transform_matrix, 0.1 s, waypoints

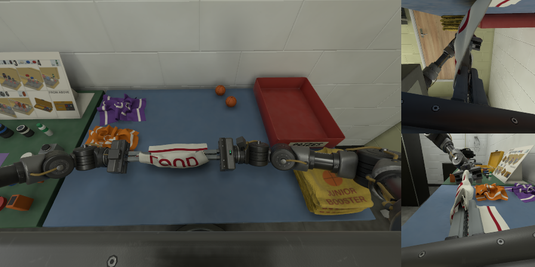R 396 5 918, -3 100 0, 97 2 24, 4. L 392 187 918, 3 -100 0, 97 3 24, 4. Base. Head 0 54. Camera 123 0 1430, 58 0 -81, 0 -100 0
right matrix: -0.242 0.970 -0.026 0.396 -0.009 0.025 1.000 0.005 0.970 0.242 0.002 0.918; gripper: 0.004
left matrix: 0.244 0.969 0.026 0.392 0.007 0.025 -1.000 0.187 -0.970 0.244 0.000 0.918; gripper: 0.004
base: 0.000 0.000 0.000
head: -0.001 0.949

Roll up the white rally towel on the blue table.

right matrix: -0.152 0.988 -0.026 0.397 -0.005 0.026 1.000 0.005 0.988 0.152 0.001 0.918; gripper: 0.003
left matrix: 0.154 0.988 0.026 0.392 0.007 0.025 -1.000 0.188 -0.988 0.154 -0.003 0.918; gripper: 0.000
head: -0.002 0.949
